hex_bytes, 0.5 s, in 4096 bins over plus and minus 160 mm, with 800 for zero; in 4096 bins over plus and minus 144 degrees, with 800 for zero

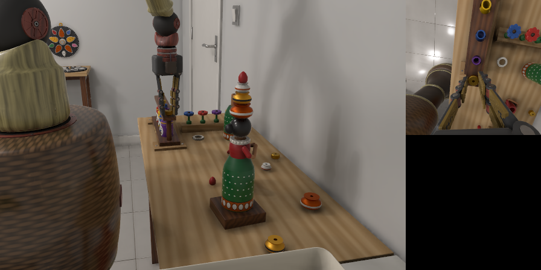R -115 314 1146, 0 100 0, 92 0 40, 26. Camera 450, 0 34 94, 100 -1 0

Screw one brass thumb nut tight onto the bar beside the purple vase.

7FF8008007FF8009D2AF9
